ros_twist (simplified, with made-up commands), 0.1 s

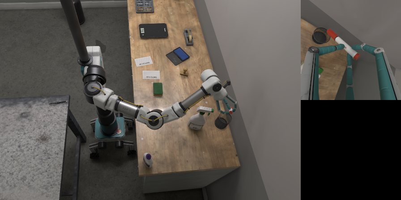R 821 -345 1356, 58 -34 -74, -7 -92 37, 23, tips 0 -28 200, 13 2 199, -13 2 199. Base. Camera 240 -888 2523, 8 48 -87, 100 -8 5

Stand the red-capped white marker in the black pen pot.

twist: {linear: {x: 0.094, y: 0.046, z: -0.079}, angular: {x: -0.74, y: 0.36, z: 0.57}}
gripper: {position: 0.009}
thumb: {thumb_x: 0.000, thumb_y: 0.000, thumb_z: 0.000}
index: {index_x: 0.000, index_y: 0.000, index_z: 0.000}
middle: {middle_x: 0.000, middle_y: 0.000, middle_z: 0.000}
cmd_vel: {linear: {x: 0.000, y: 0.000}, angular: {z: 0.00}}
